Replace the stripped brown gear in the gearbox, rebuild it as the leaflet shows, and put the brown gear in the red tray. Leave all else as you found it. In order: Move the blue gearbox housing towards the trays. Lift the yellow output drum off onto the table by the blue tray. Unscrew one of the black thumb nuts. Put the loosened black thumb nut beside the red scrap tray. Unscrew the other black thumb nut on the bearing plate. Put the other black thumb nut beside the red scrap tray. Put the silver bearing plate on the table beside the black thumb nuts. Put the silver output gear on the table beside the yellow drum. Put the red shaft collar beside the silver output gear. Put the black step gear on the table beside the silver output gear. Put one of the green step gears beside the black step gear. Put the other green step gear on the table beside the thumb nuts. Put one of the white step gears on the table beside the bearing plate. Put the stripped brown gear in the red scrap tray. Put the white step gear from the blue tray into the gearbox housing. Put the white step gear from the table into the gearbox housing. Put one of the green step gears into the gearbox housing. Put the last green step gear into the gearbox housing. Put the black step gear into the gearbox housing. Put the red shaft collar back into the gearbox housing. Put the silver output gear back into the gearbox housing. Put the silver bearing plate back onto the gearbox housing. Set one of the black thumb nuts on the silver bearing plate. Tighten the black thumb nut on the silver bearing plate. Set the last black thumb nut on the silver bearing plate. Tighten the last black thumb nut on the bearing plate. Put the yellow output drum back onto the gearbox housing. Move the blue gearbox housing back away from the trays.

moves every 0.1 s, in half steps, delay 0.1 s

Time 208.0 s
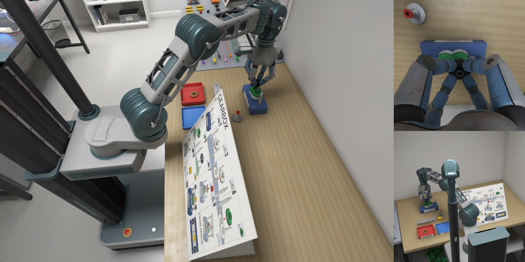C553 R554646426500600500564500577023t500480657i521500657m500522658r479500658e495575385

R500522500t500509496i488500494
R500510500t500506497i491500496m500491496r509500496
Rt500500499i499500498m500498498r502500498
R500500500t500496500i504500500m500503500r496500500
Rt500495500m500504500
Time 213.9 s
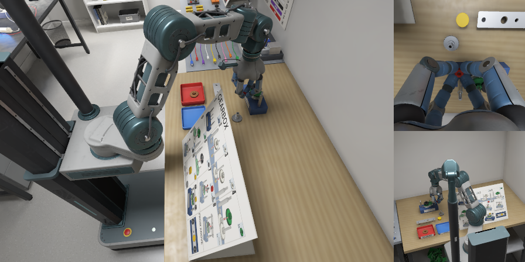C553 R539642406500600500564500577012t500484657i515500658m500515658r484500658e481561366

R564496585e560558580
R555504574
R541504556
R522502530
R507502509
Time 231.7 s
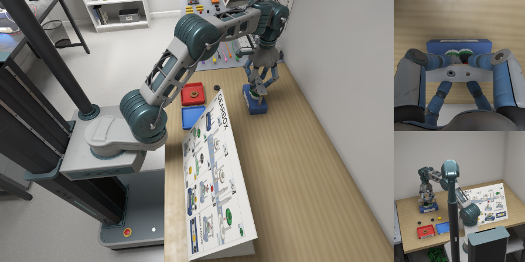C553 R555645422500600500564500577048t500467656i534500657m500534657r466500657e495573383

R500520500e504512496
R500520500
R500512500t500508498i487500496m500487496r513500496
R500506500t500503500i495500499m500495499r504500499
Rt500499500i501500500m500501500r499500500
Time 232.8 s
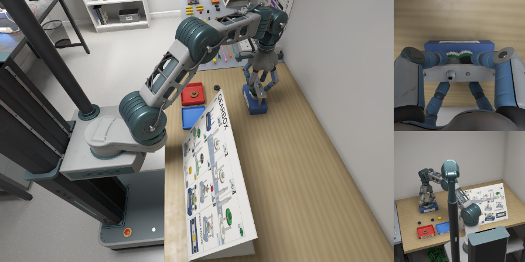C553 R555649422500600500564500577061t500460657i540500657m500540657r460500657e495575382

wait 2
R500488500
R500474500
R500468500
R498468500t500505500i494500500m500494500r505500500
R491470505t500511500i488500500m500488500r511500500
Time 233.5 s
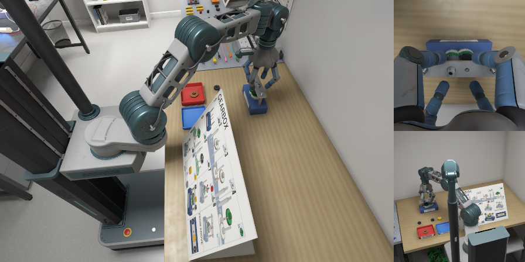C553 R555644422500600500564500577064t500458657i542500657m500542657r458500657e495574382

R477472513t500511500i488500500r511500500
R457484525t500502499i497500499m500497499r503500499
R438498535t500505498i491500497m500491497r509500497
R423508545t500501500i497500500m500498500r502500500
R415516548t500506499i491500498m500491498r509500498
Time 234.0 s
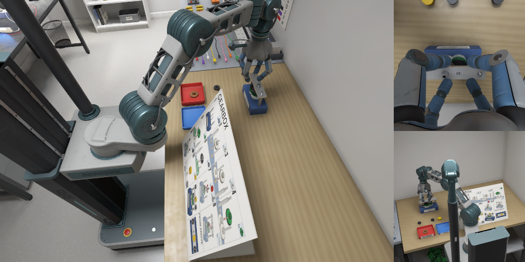C553 R547639427500600500564500577044t500468656i531500657m500531656r468500656e489570383

R419534546t500509497i487500495m500487495r512500495
R424552543t500500501i502500501m500502501r499500501
R428564541t500500501i499500500m500499500r500500501
R430566540t500495503i509500504m500509504r493500504
R436560538m500505502
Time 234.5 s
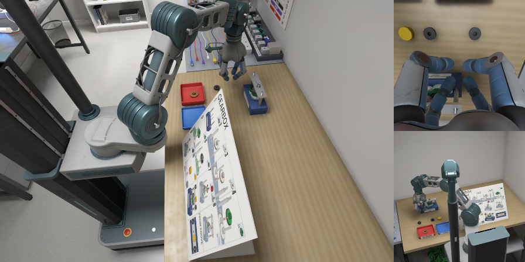C553 R526650439501600500564500576032t500473656i523500655m500524655r475500655e480566386

R445554533
R464550520
R481544510
R494526503r499500500
hold
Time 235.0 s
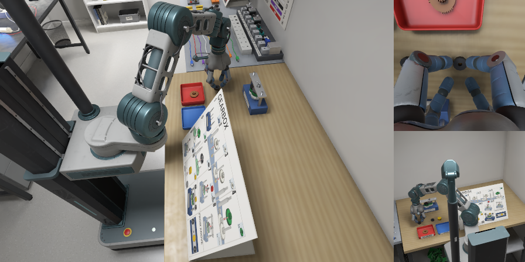C553 R514664446500600500564500576039t500471658i529500658m500528657r472500657e478568392

hold
hold
R500514500e504512500
R500528500
R500528498
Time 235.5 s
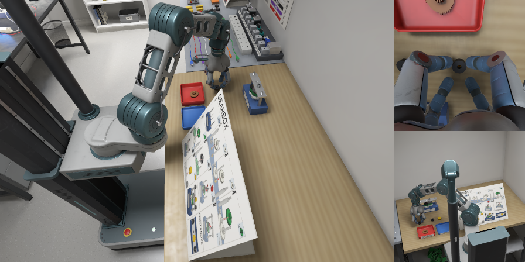C553 R514666446500600500564500577039t500471658i529500658m500528657r471500657e478570392

R500520500
hold
hold
hold
Rt500505500i495500500m500496500r505500500
hold
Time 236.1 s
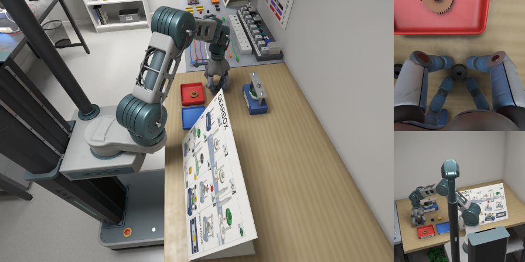C553 R514671446500600500564500577039t500471658i529500658m500528657r471500657e479571393

Rt500505500i495500500m500496500
Rt500505500i495500500m500496500r505500500
Rt500505500i495500500m500496500r505500500
Rt500505500i497500500m500496500r505500500
Rt500502499i497500499m500499500r502500499
Rt500506497i490500496m500492497r509500496
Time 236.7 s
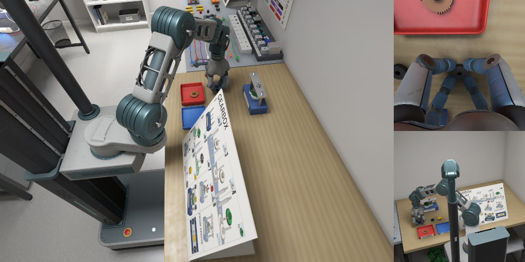C553 R514671446500600500564500577026t500478658i523500658m500523658r477500658e479571393

Rt500510494i483500492m500486493r515500492
Rt500513493i480500489m500482490r519500490
Rt500512494i481500490
Rm500483491
Rt500511495
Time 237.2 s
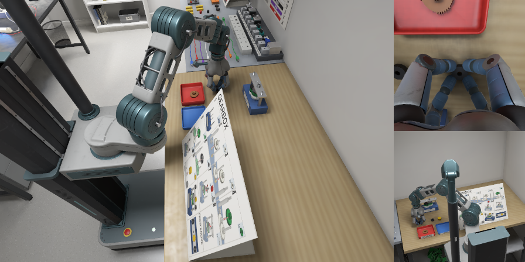C553 R514671446500600500564500577023t500480657i521500658m500522657r478500657e479571393

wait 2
R500492500
R500482500
R500478500
R502476498500492500500
R508468497500456500500
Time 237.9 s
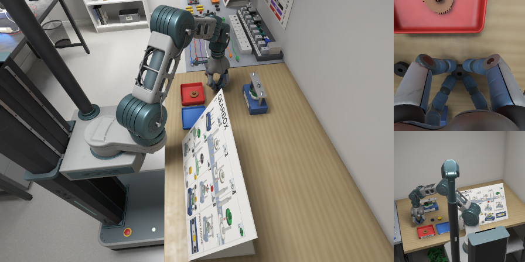C553 R514668446500600500564500577023t500479657i521500657m500522657r479500657e478570392

R516458496500416500500
R534444494498396500500
R553434490498392500500
R565430488500392500500
R569428486500394500500
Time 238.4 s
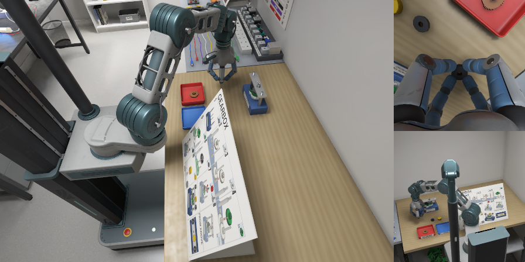C553 R521655445500600500499500600023t500480657i521500657m500522657r479500657e479568390

R573432485500394500500
R579442485500392500500
R589464484500392500500
R592486481500392498500
R579500485500392498500e550554518
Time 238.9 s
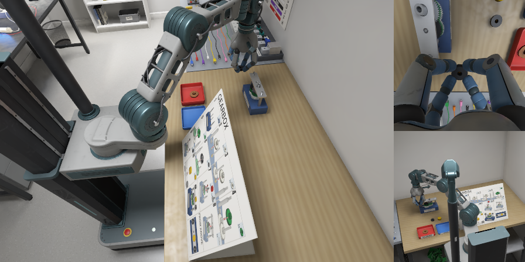C553 R541639440499600501417499555023t500480657i521500657m500522657r479500657e489573390

R557502489500400498500e543560509
R530502495500436498500
hold
R500500502500496500500
R502500500
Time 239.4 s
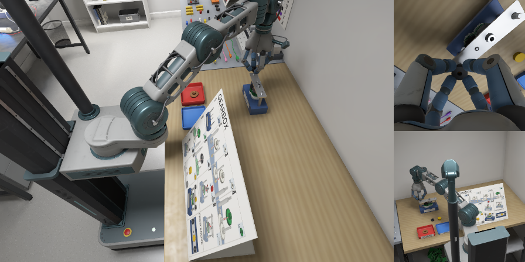C553 R553639438500600500400500490023t500480657i521500657m500522657r479500657e498583393

hold
hold
hold
hold
R500502500
R500506500
